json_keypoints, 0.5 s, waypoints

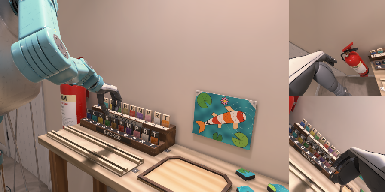R 183 -417 193, 17 -12 -98, 80 -56 21, 22, tips 15 28 124, 21 65 125, 4 66 125. L 409 -20 442, 0 0 -100, -100 0 0, 96, tips 15 12 123, 21 -106 124, 4 -106 125. Base. Camera -699 -619 489, 96 8 -26, 9 -100 3
{"right": {"points": [162.5, -402.6, 310.0, 165.8, -404.8, 188.3, 199.6, -428.4, 196.9], "thumb": [14.8, 28.3, 124.3], "index": [21.0, 65.1, 125.0], "middle": [4.1, 65.7, 125.1]}, "left": {"points": [409.3, -19.8, 562.2, 351.3, -19.9, 442.2, 467.3, -19.8, 442.2], "thumb": [15.2, 12.0, 123.1], "index": [21.2, -105.7, 124.2], "middle": [4.1, -106.2, 125.3]}, "base": [0.0, 0.0, 0.000]}

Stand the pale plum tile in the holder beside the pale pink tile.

{"done": true}
